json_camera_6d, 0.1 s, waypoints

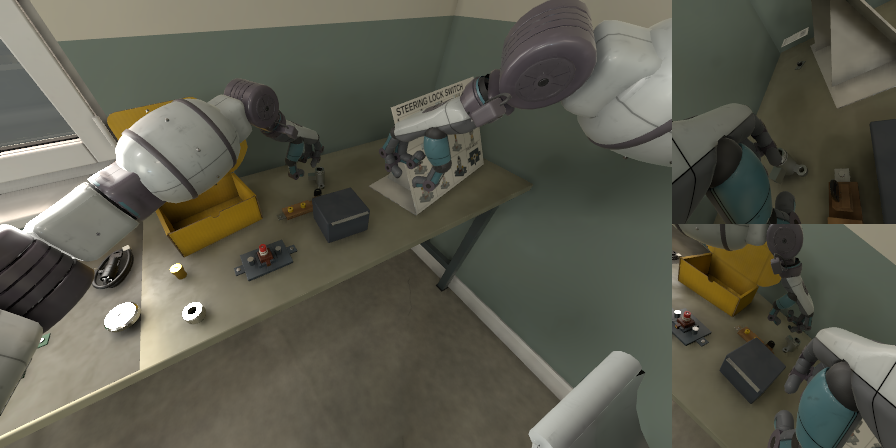R 144 -87 483, 0 70 71, -66 -53 52, 13, tips 24 35 133, 26 82 135, 9 54 92. L -86 -157 710, 2 69 72, -55 61 -57, 22, tips 24 -29 133, 25 -88 135, 9 -54 92. Base. Camera 483, 0 -70 -71
{"right": {"position": [0.144, -0.087, 0.483], "rotation": [-0.747, 0.474, -0.467, -0.665, -0.533, 0.523], "gripper": 0.013, "thumb": [0.024, 0.035, 0.133], "index": [0.026, 0.082, 0.135], "middle": [0.009, 0.054, 0.092]}, "left": {"position": [-0.086, -0.157, 0.710], "rotation": [0.838, 0.378, -0.394, -0.545, 0.613, -0.572], "gripper": 0.022, "thumb": [0.024, -0.029, 0.133], "index": [0.025, -0.088, 0.135], "middle": [0.009, -0.054, 0.092]}, "base": [0.000, 0.000, 0.000]}

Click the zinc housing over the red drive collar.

{"right": {"position": [0.143, -0.087, 0.483], "rotation": [-0.747, 0.472, -0.468, -0.665, -0.534, 0.522], "gripper": 0.013, "thumb": [0.024, 0.034, 0.133], "index": [0.025, 0.082, 0.135], "middle": [0.009, 0.054, 0.092]}, "left": {"position": [-0.066, -0.196, 0.761], "rotation": [0.843, 0.383, -0.379, -0.538, 0.631, -0.559], "gripper": 0.022, "thumb": [0.024, -0.029, 0.134], "index": [0.025, -0.088, 0.135], "middle": [0.009, -0.054, 0.092]}, "base": [0.000, 0.000, 0.000]}
